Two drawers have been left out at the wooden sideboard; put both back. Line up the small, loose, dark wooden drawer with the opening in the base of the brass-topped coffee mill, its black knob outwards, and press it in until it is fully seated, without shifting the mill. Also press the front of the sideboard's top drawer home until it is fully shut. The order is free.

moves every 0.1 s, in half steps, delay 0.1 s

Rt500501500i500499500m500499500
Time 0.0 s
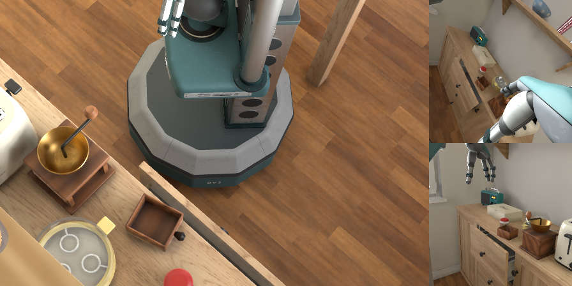C569 R501797429501600500470500404096t515488623i521606624m504606625e522813512

R498506487499500499500t500512501i500488501m500488500
R495518465496502499500t500511501i500487501
R491532438494504497500t500514501i500487501m500488500
R488544418493504496500t500513500i500488500m500488500
R488552404490506496500t500513500i500489500m500488500
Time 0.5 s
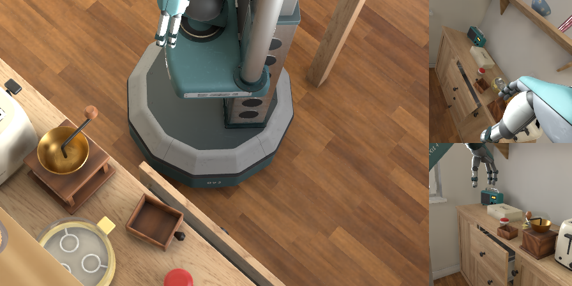C569 R500801420502600497469498405075t515502624i521591626m504593625e522813511

R489558400489506494500t500512500i500490500m500488500
R492564402487506493500t500511500i500489500m500488500
R494570404487506493500t500510500i500488500m500488500
R498574408486506494500t500509500i500489500m500489500
R499576412487506493500t500508500m500495500
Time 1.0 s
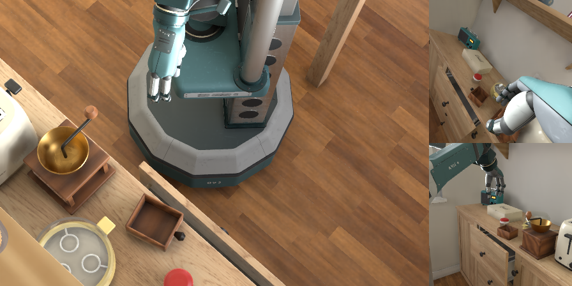C569 R498817394507599488464492407039t515519624i521573626m504574625e520812505

R502580415486506492500t500503500m500496500
R505586418486506492500t500499500m500499500
R508590424486506492500t500504499i500496499m500496499
R511594429486506492500t500502500i500500499m500499500
R512596433484506490500i500501500
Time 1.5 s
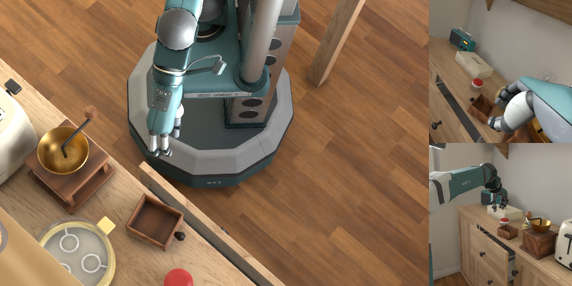C569 R499839373513596477458485410027t515525624i521566625m504568625e518812498

R514598435486506492500
R511596435489504492500
R507586433491502494500
R504568442493502496500
R501550456
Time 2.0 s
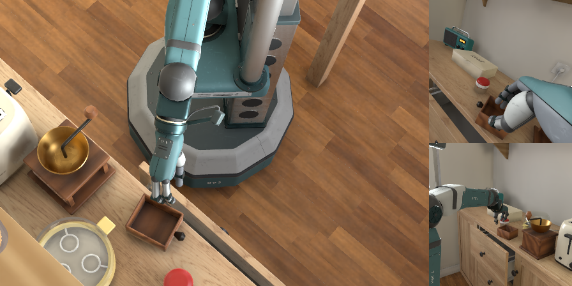C569 R501862356519593468454480413028t515526624i521568626m504568625e516812488

R501530473
R500514489
R500504497499500499500
hold
hold
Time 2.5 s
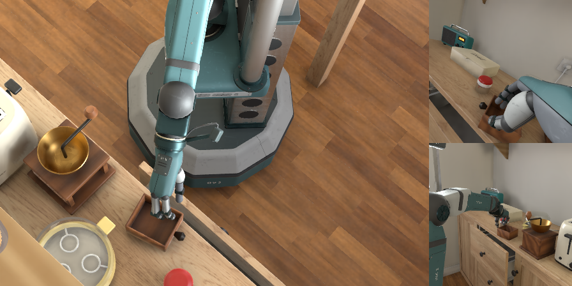C569 R502868351520592467453479414028t515526624i521568626m504568625e515813481

R500502500
R499520501
R499540501500500500500
R499550501
R500546500
R500528500
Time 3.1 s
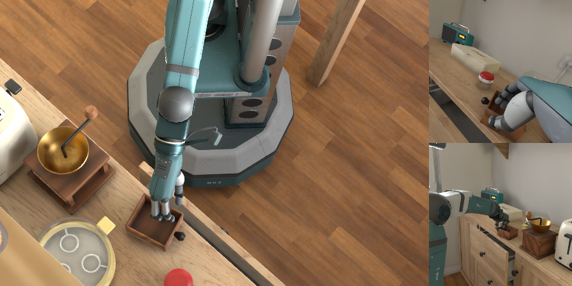C569 R501874351520592466453479414028t515526624i521568626m504568625e515813480

R500510500
hold
hold
Rt500505500i500494500m500495500
hold
Rt500505500i500494500m500495500
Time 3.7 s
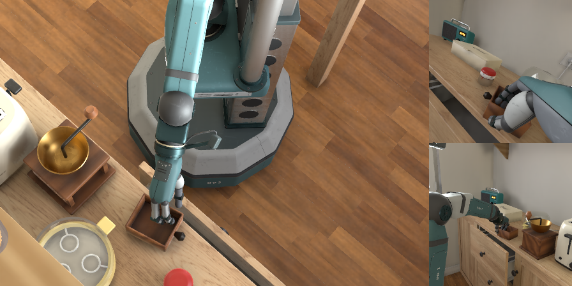C569 R502878351520592466453479414027t515526625i521568626m504568625e515813479

Rt500505500i500494500m500495500
Rt500505500i500494500m500495500
Rt500505500i500494500m500494500
Rt500505500i500493500m500494500
Rt500505500i500494500m500494500
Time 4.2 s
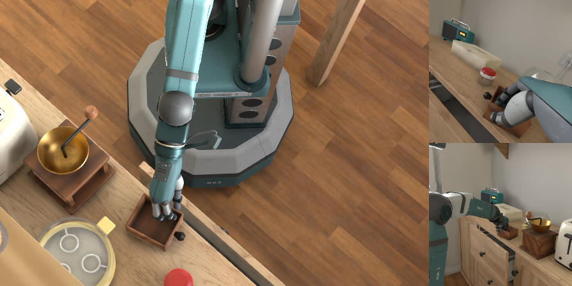C569 R502878351520592466453479414009t515534625i521558626m504559626e515813479

Rt500505500i500494500m500494500
Rt500501499i500497499m500499499
Rt500505498i499495498m500499499
Rt501509496i499494497m500499498
Ri500497498
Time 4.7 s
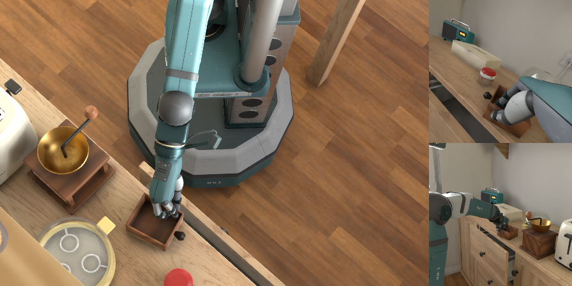C569 R502878351520592466453479414002t515535625i521551626m504553625e515813479

Rt501510497
hold
R500500500510500499500
R500500497518502496500
R499500496514502497500
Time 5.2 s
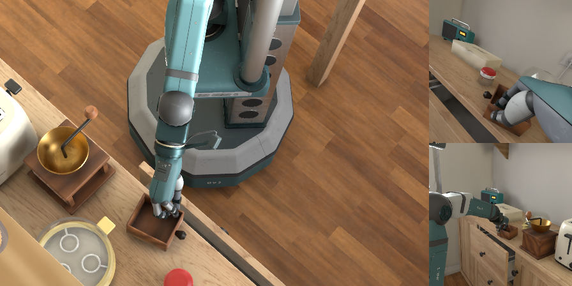C569 R502878351520593469453481414000t515536624i521550626m504552624e515813478

R499500499507500499500
hold
hold
R499500501493510490500t501512496i499497498m500498499
R497496503487518482500t502517494i499494497m500497499
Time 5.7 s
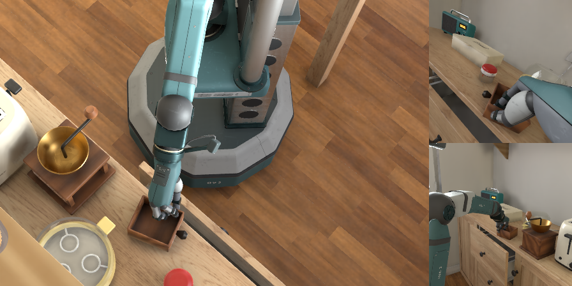C569 R501878351522594475452488413000t515536624i521550625m504553624e514814476

R492482506490516485500t503518494i499494497
R485468510496510493500i500494497m500496498
R466470517499512496500i500494497
R446480526499516493500
R438492529499520493500
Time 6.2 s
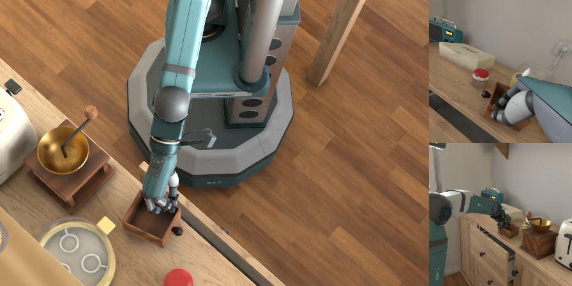C569 R498873353527590466441488420000t515537624i521549625m504553624e514813480

R441498529500518494500
R451500524499514496500
R462500519500512497500
R477498511
R489500506
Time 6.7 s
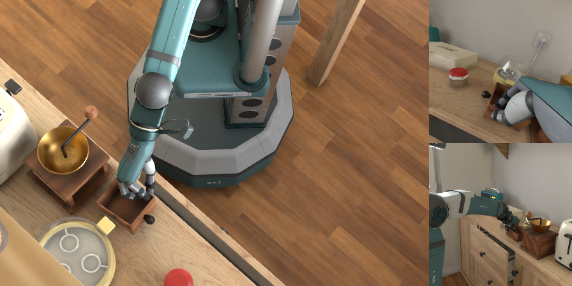C569 R486872359527588462429491430000t515537624i522549625m504553624e514812484

hold
hold
hold
R492498500507500499500
R483498497516502498500
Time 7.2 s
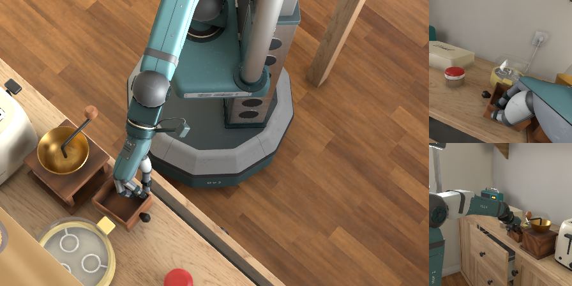C569 R484872359526589462429491431000t515537624i522549625m504553624e514812485

R477498497520500497500
R477500497518500498500
R476498499511500500500
R473500499507502501500
R473500504503502503500
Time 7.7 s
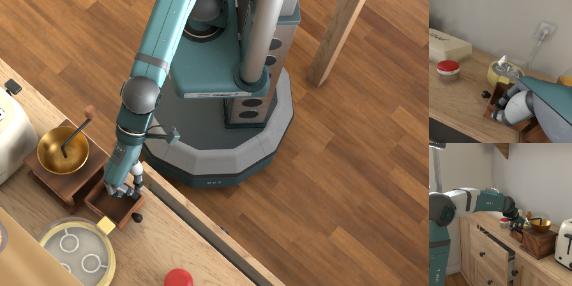C569 R479872359528593474428502430000t515537624i522549625m504553624e512814479

R475502509500502503500
R477500514500502503500
R480502514500502503500t504517494i499495497m501495497
R487506510
R494510503
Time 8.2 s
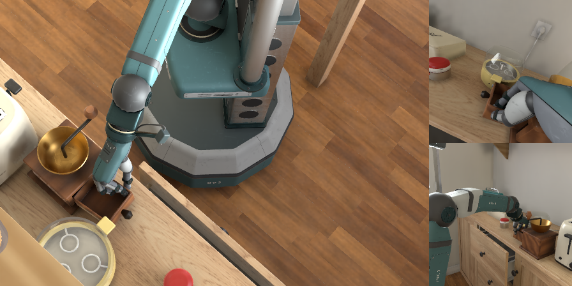C569 R474873361525593475427501432000t515536624i521549625m504553624e511814479

R499510499
R501512499
R503512497
R503512497500500500500
hold
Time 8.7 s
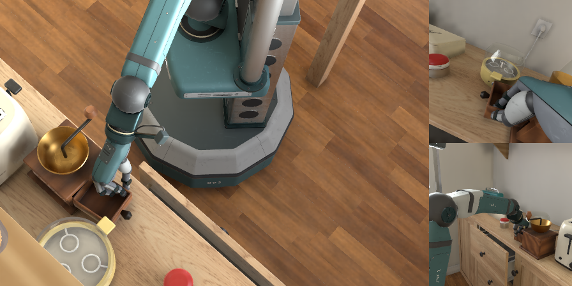C569 R474875361525593475427501432000t515536624i521549625m504553624e511814478

R500504500
R500502500
hold
R500502500500500500500t504513495i499497498m500496498
R500500500t501504499i500499500m500498500
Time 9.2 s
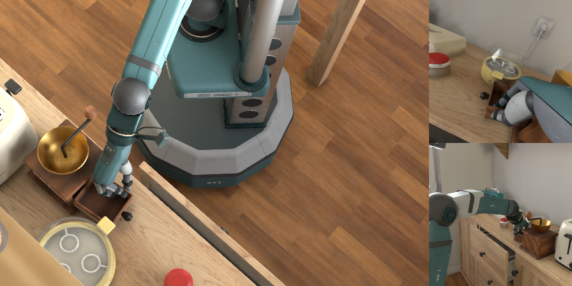C569 R474876361525593475427501431000t515536624i521549625m504553624e511814478

Rt500499500i500501500m500501500
R500496500t500497500i500503501m500503500
R500492500t500496500i500506502m500505500
R506474494500498500500t501491499i501519500m500511500
R511458489501492504500t501493500i500517501m500508501
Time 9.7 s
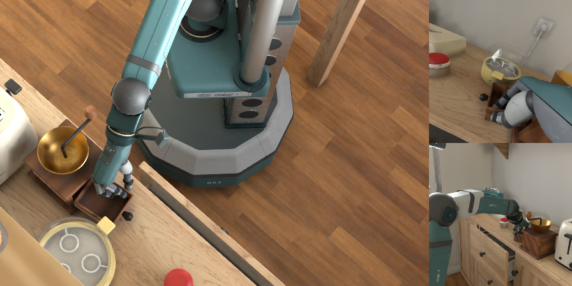C569 R474876361525593475427501431004t514533625i521550625m504555624e511814478

R515462476506476514500t501498500i500513500
R517478466510462527500i500502499
R520492460513454532500t500503500
R520498463512452534500
R520502463510452532500
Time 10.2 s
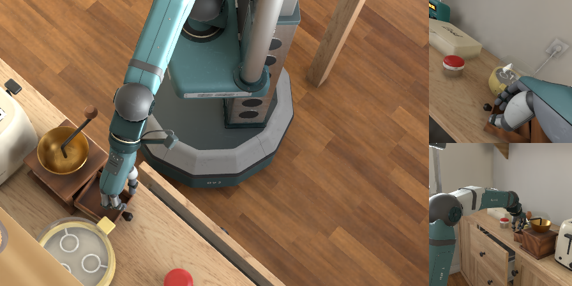C569 R476869356517597484442497418022t515528625i521566626m504564625e510815473

R521502464509452534500
R520502466509452534500
R521502467509452534500
R521506467510452532500
R521506470509452534500
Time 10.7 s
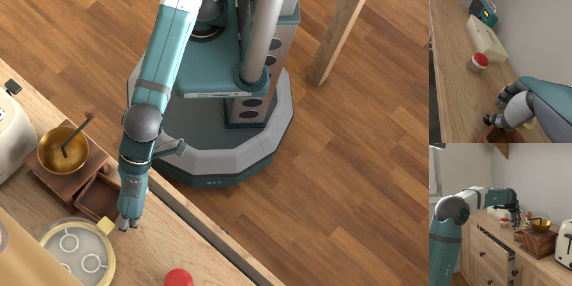C569 R480870346488599496488494401020t515529624i521564625m504564625e509818463

R521506473509452534500
R520510474507454532500
R514532480506462525500
R508552489503474520500
R497554500501486510500
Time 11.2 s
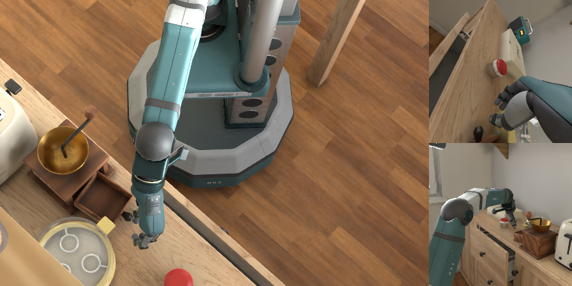C569 R484873339463593493528504404020t515529624i521564625m504564625e509822456

R492542509501496504500
R492524509
R496510504
hold
R500500500
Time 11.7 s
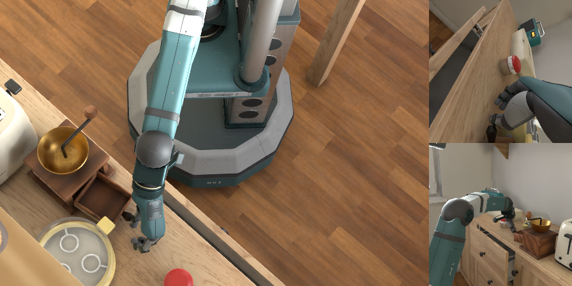C569 R482882340459591492533507406020t515529624i521564625m504564625e509822456

hold
hold
R504476504497510492500t500496500i500504500m500505500
R509452508494522483500
R503444517491534475500m500504500
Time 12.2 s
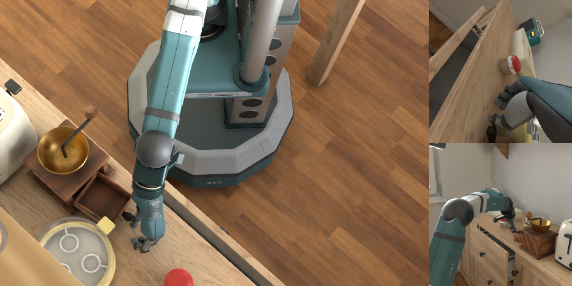C569 R483881340460591493531506405021t515529625i521565625m504565625e509821457

R495458525491542469500
R485474533488546466500
R480484537488546466500
R478488537488546466500
R478490537488546466500
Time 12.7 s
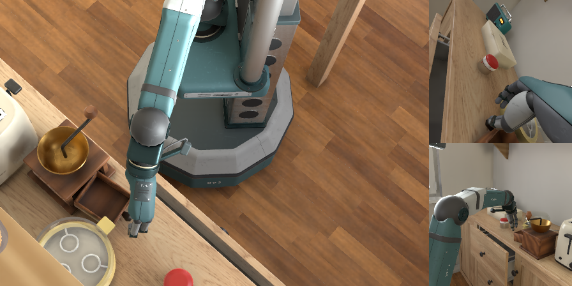C569 R482872347483598494496493400028t515526624i521568625m504569625e510818465

R478490540487546468500
R476492541487546468500
R478492540487546468500
R478496537488542469500
R482510533490534476500
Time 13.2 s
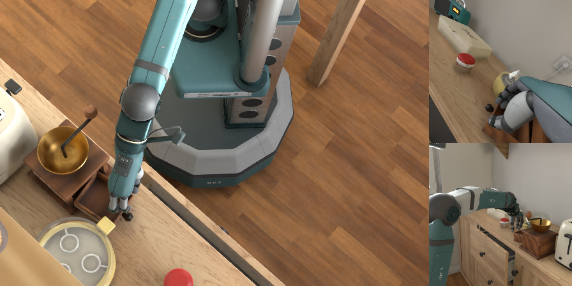C569 R478869356509598484453490412028t515526624i521568625m504569625e511814476

R485526524493526482500
R492536514496516490500
R496536504499506496500
R499524501
R497512500
